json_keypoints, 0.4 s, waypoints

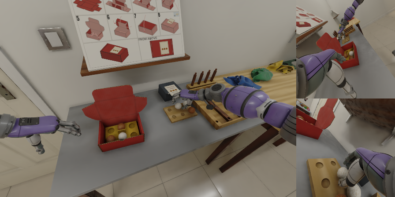R 587 -327 44, 24 23 -94, 67 66 33, 49, tips 15 13 125, 24 79 126, 6 76 126, -10 40 66. L 438 229 146, 2 -7 -100, -34 94 -8, 96, tips 15 12 123, 24 -106 124, 6 -106 125, -10 -40 67. Base. Head -15 42. Camera 164 -22 530, 72 -19 -67, -26 -97 0
{"right": {"points": [557.9, -354.3, 156.9, 563.7, -349.5, 32.3, 610.5, -303.9, 55.5], "thumb": [15.1, 13.3, 124.7], "index": [23.6, 78.8, 125.5], "middle": [6.2, 76.4, 125.8], "ring": [-9.8, 40.2, 65.7]}, "left": {"points": [435.3, 238.2, 265.3, 418.2, 283.7, 141.2, 457.3, 174.9, 150.1], "thumb": [14.9, 12.2, 123.0], "index": [23.7, -105.8, 124.1], "middle": [6.4, -106.0, 125.0], "ring": [-9.9, -40.3, 66.6]}, "base": [0.0, 0.0, 0.000], "head": [-0.262, 0.732]}

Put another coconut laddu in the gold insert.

{"right": {"points": [557.9, -354.2, 154.0, 568.4, -344.9, 31.6, 605.8, -308.5, 50.1], "thumb": [15.2, 19.5, 124.7], "index": [23.6, 70.7, 125.6], "middle": [6.2, 66.7, 125.9], "ring": [-9.8, 39.9, 65.4]}, "left": {"points": [435.2, 238.5, 265.2, 418.1, 283.9, 141.1, 457.2, 175.1, 150.0], "thumb": [15.0, 12.4, 122.5], "index": [23.7, -106.0, 124.0], "middle": [6.4, -106.2, 125.0], "ring": [-9.9, -40.3, 66.5]}, "base": [0.0, -0.1, 0.000]}
